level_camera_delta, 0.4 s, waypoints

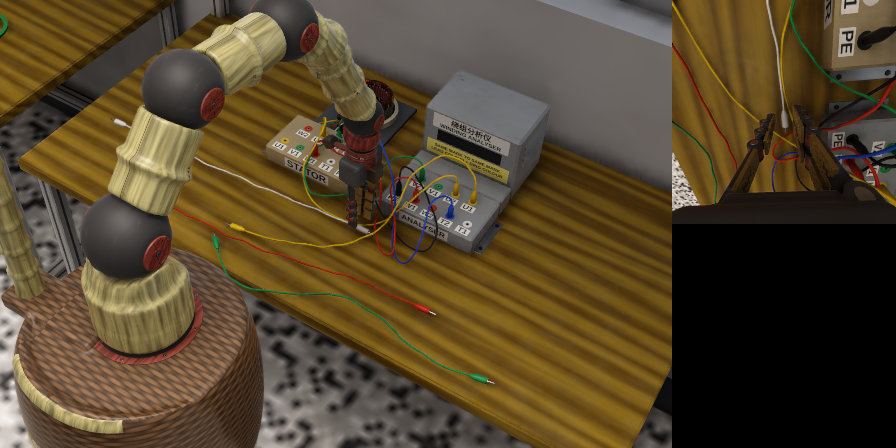R 58 1462 1394, -1 100 -1, 58 1 81, 28. Base. Camera 1511, 0 73 68, 100 -1 0

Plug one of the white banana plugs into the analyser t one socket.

R500512500500500500492 B500500500
